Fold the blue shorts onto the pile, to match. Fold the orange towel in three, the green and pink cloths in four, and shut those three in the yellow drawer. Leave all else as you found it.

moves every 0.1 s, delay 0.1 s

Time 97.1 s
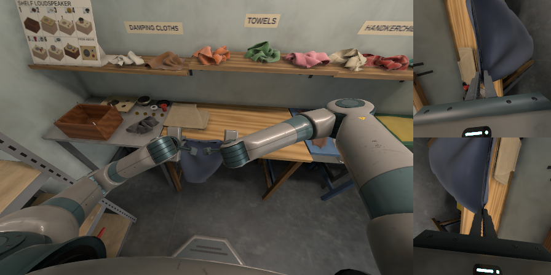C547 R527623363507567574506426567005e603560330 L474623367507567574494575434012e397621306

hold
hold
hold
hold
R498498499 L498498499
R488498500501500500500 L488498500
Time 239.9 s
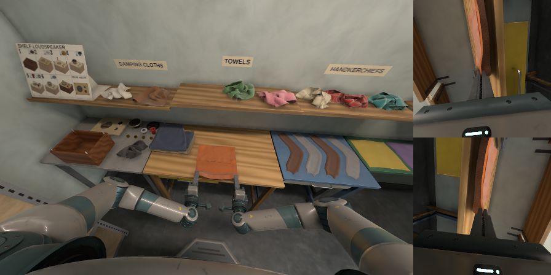C547 R546688351509530595503404529003e613626284 L488688357509529595497596471003e409629304

R500479514486500501500 L499480515486500501500
R499480516486500501500 L500480515486500501500e490475523
R499481517486500502500 L499481517486500502500
R499482517486500502500e508473523 L500481517485500502500
R500483518486500502500 L500484518485500502500
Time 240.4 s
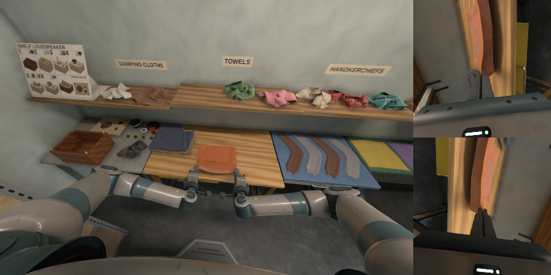C547 R546681357509547588504412547003e619618290 L488681363508547588496588453003e404620312

R500485518486499501500 L500486518485500501500
R501488519486500501500 L501488518486500501500
R501489519486500501500 L501489519487500501500
R501491519486500502500 L502490519487500501500
R502491520487500502500 L502491520487500501500
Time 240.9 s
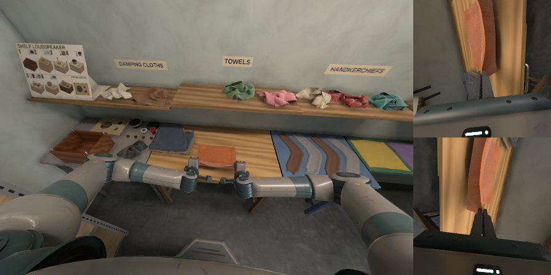C547 R546676365507563577506422563003e621608298 L488676370507563577494577437003e402610320

R502492520487500501500 L502492520487500501500
R502493521487500501500 L502493521487500501500
R502494521487500501500 L502494520487500501500e506476519
R501495521487500502500 L502496521487500501500
R501497521488500502500 L502497522488500501500
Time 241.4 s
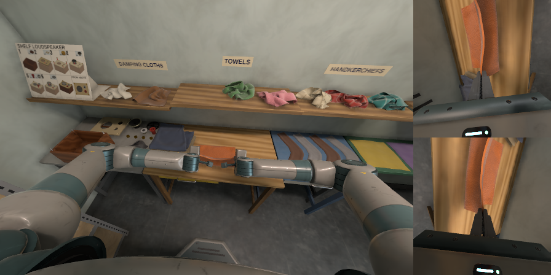C547 R547673373506576565507435576003e621599305 L489673379506576565493565424003e403602326

R501499522488500502500 L503499522488500501500
R502502523489500501500e489483518 L502502523488500501500
R502504524489500501500 L502504524488500501500
R502506524489500501500 L502507523489500501500
R502507523489500501500 L503507523489500500500
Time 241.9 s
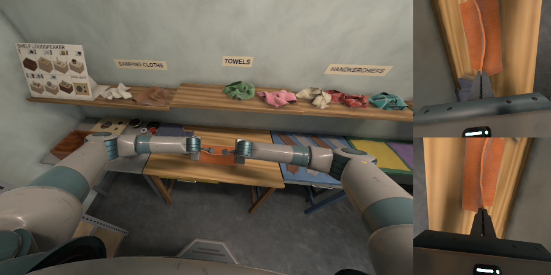C547 R548674383505586550508449586003e617591313 L490674389504586550492550414003e408594333

R502509522489500501500 L502509522489500500500
R502509521489500502500 L502509521489500501500
R502510519491500501500 L502510519490500501500
R502511517492500501500 L501511517492500501500
R502513515493500501500 L502513516493500500500
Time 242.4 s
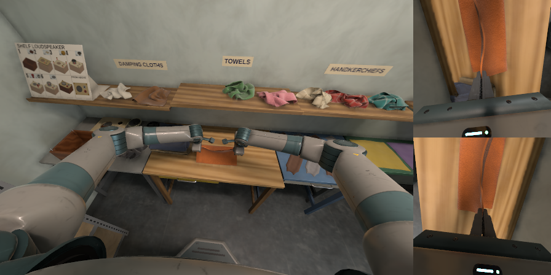C547 R549678392504592538509462592003e611589317 L491678397503592538492538408003e414592336

R502514515494500501500 L501514515494500500500
R501515514494500501500 L501515514494500500500
R501517514494500500500 L501517513494500501500
R501518513494500500500 L501518513494500501500
R501520512494500500500 L501520512494500501500
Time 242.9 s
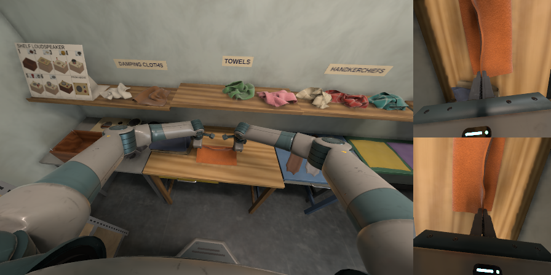C547 R549684398502596529509470595003e604590320 L491684403503596529491529405003e422593337

R501521510494500501500 L501521511494500501500
R501521509494500501500 L501521509494500501500
R501515506 L500515505
L500508502498500500500
hold
